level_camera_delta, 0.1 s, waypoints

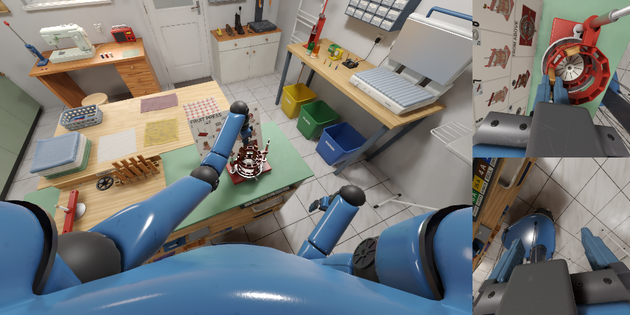R 402 754 195, 0 100 0, 94 0 -35, 94. L 48 652 539, 16 99 6, 40 -1 -92, 9. Base. Camera 1704, 0 83 56, 100 0 0

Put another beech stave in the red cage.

R500500500501499500500 L500511500502500499491 B500500500
